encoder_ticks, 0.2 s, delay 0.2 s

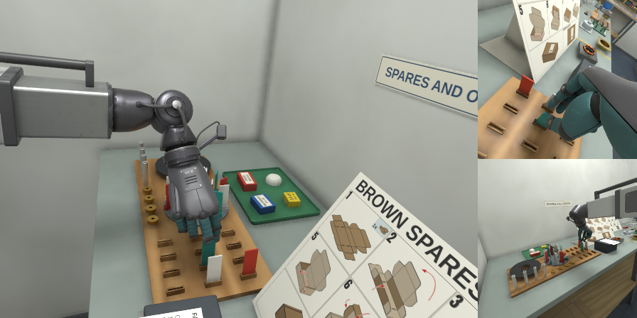R joints 8 85 104 -35 -78 102, 660 -187 951, 20 2 -98, -17 -98 -5, 10, tips 15 35 122, 24 60 122, 6 61 123, -8 31 79, -18 32 70. Torso joints 705. Base. Camera 439 -605 1335, 49 76 -43, 86 -50 9
2137,3011,104,1647,1161,3205,10,15,35,122,24,60,122,6,61,123,-8,31,79,-18,32,70,705,0,0,2048

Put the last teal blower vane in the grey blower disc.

2137,2990,106,1644,1177,3217,10,14,35,122,24,61,122,6,61,123,-8,31,78,-18,32,71,705,0,0,2048
